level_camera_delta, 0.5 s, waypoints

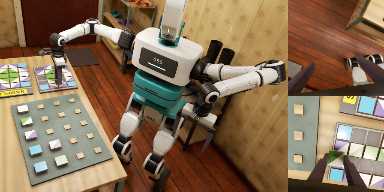R -354 900 1226, 0 100 -1, -47 1 88, 45. L 325 755 728, 0 100 0, -87 0 49, 128. Base. Camera 971, 11 60 79, 98 -17 0

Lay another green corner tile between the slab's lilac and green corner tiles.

R461504620501496500490 L500500500500500500500 B500500500
